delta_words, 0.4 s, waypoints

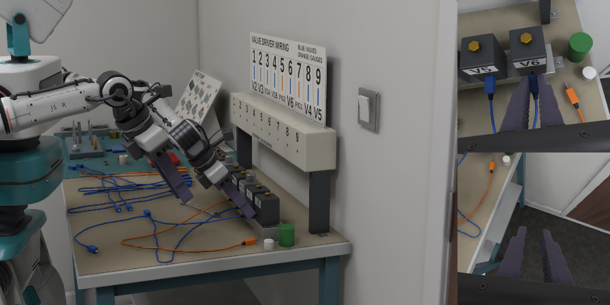R -101 414 1319, 45 87 23, 46 0 -89, 23. L 39 562 1629, 58 80 16, 27 0 -96, 13. Base. Camera 626, 0 24 97, 100 2 0

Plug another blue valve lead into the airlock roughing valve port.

R right 1 down 1 tipaway 0 L right 15 down 2 away 5 tipaway 0 close 13 B500500500
